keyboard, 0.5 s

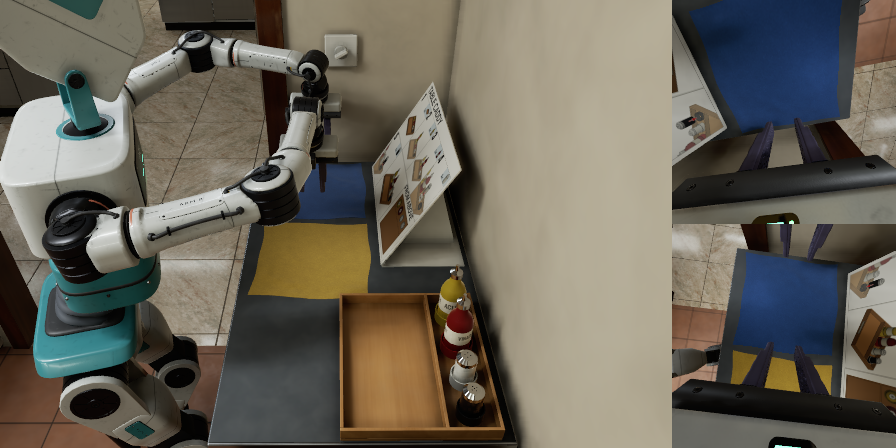R -65 785 1148, 0 94 34, 100 1 -3, 39. L -56 796 1354, 1 98 20, -100 0 4, 39. Base. Camera 885, 0 62 79, 100 1 0

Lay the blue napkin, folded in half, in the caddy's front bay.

R> s1 L> d1 s2 B 0 0 3.1
